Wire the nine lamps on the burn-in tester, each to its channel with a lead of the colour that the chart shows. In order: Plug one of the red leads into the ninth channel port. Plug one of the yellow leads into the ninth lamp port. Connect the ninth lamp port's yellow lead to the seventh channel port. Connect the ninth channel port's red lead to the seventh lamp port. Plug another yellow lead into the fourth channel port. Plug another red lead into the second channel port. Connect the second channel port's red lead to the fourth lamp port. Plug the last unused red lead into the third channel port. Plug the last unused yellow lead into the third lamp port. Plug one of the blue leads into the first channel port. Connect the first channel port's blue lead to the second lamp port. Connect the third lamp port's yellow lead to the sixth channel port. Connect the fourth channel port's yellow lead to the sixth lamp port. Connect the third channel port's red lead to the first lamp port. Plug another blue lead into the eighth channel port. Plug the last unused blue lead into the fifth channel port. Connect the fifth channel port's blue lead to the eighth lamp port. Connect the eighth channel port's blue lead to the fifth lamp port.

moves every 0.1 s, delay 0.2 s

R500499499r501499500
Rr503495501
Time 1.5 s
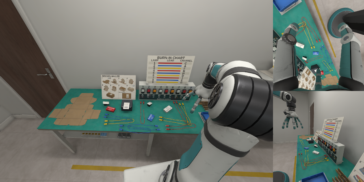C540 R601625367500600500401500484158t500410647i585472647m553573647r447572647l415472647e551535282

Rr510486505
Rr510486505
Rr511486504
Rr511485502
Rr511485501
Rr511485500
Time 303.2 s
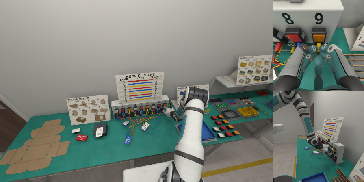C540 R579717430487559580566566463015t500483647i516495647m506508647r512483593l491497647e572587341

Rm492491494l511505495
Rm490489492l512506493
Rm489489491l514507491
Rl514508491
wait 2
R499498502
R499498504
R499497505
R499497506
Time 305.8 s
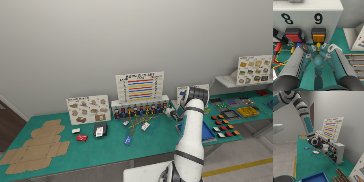C540 R579716430487559580565565462016t500482647i517494647m508504645r512483593l493493645e572587341

Rm504507500l493498500
Rm500504501l496501501
Rm498503501l498503501
Rl500503501
hold
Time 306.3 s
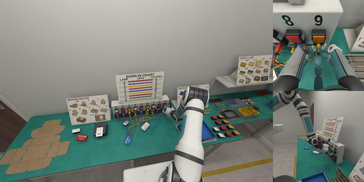C540 R579716430487559580566566463021t500483647i516495647m512513646r512483593l484492646e572587340

hold
R499492489
R496485479
R485483472
R474487468499500499500
R465491468498500499500
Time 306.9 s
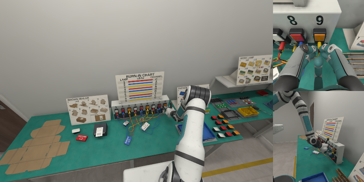C540 R577712423487559580565566463020t500483647i516495647m510513646r512483593l484495647e570580338

R460495470
R459496471498500500500
R460496470
R460495470499499500500
R460496470498499500500
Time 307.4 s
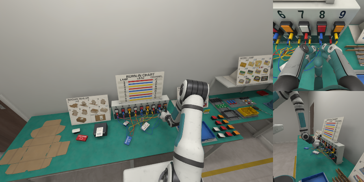C540 R559709408488561578566564460020t500483647i516495647m510513646r512483593l484495647e559571335

R460496471498500500500
R461496471498500500500
R463496472
R467496475
R474498480
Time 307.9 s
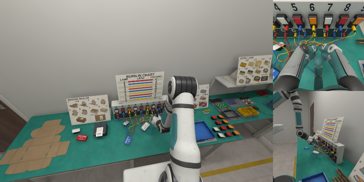C540 R537707392488564576566562458020t500483647i516495647m510513646r512483593l484495647e543565334

R481498485
R491498492
R498499497
hold
hold
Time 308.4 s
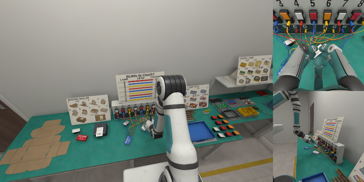C540 R527706385488564576566562458020t500483647i516495647m510513646r512483593l484495647e535564333

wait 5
R501499500
hold
hold
hold
Rt500496500i504499500m502503500r480528550l496499500
Rt500493500i507498500m504506500r479529549l493498500
Rt500490500i510497500m506509500r475535539l490497500
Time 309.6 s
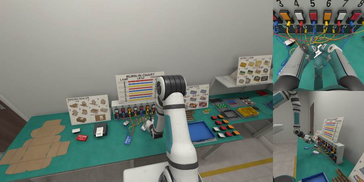C540 R527706385488564576566562459020t500483647i516495647m510513646r512483595l484495647e535564333

Rt500489499i511496500m507510500r481526514l489497500
Rt500489499i511496500m507510500r487518506l489497500
Rt500489500i511496500m507510501r490514503l489496500
Rt500489500i511496500m507510500r492511501l489496500
Rt500489500i512496500m507509500r492511500l488496500
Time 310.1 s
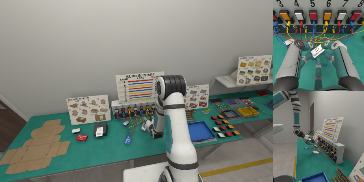C540 R527706385488564576566562459046t500468646i530490646m519525646r483524646l470491646e535564333

Rt500489500i512496500m507509500r493510500l488496500
Rt500489500i511497500m507509500r493510500l489496500
Rt500489500i511497500m507510500r493509500l489497500
Rt500489500i511497500m507510500r493510500l489497500
Rt500489500i511496500m507510500r493510500l489497500
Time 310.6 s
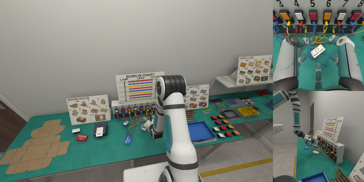C540 R527706385488564576566562459082t500450646i546485646m529539646r471540646l453485646e535564333

Rt500489500i511496500m507509500r493510500l489496500
Rt500489500i511496500m507509500r493509500l489496500
Rt500489500i511496500m506509500r493509500l489496500
Rt500491500i511497500m506510500r493509500l489496500
Rt500491500i511497500m506510500r493509500l489497500
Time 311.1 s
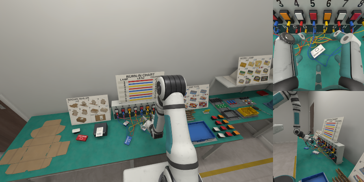C540 R527706385488564576566562459122t500430646i565479647m540555647r460555647l435479647e535564333

Rt500489500i511497500m507509500r494509500l489497500
Rt500489501i511497500m507509500r494509500l489497500
Rt500489500i510497500r495507500l490497500
Rt500494500i506498500m504505500r496505500l494498500
Rr498503500
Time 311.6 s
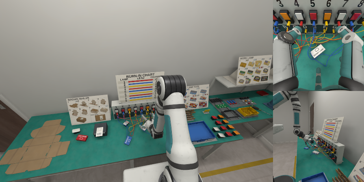C540 R527706385488564576566562459157t500413647i583473647m551570647r449570647l417473647e535564333

Rt500499500
hold
hold
hold
hold
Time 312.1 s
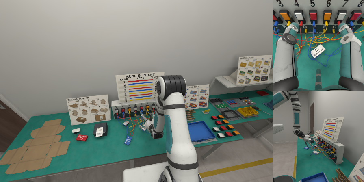C540 R527706385488564576566562459158t500410647i585473647m553573647r447573647l415472647e535564333

hold
hold
hold
hold
hold
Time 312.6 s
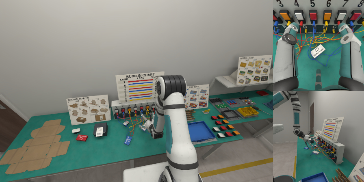C540 R527706385488564576566562459158t500410647i585473647m553573647r447573647l415472647e535564333

done
